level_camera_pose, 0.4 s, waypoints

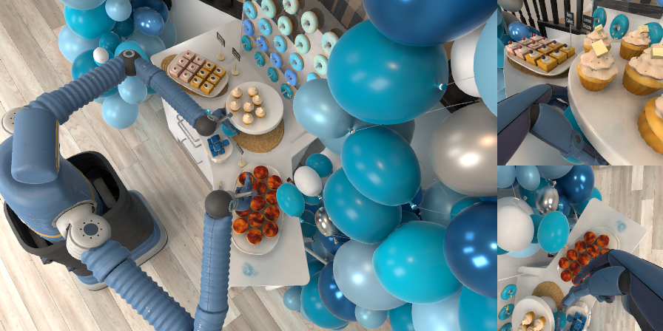R 111 1240 430, 29 42 86, 28 82 -50, 18, tips 16 17 145, 15 64 142, 6 36 80, -9 31 70. L 64 1542 818, 67 74 4, 34 -26 -90, 93, tips 15 14 142, 23 -95 142, 6 -92 142, -10 -90 137. Camera 1597, 8 93 37, 100 -9 0
R528810357529542586528582450018t500500500i500500500m500500500r500500500 L516886455567574504534474410093t500500500i500500500m500500500r500500500

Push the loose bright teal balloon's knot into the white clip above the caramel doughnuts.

R528810357529542586528582450015t499501500m500498500 L516885455567574504534474410075t500486503i500506500m499502499
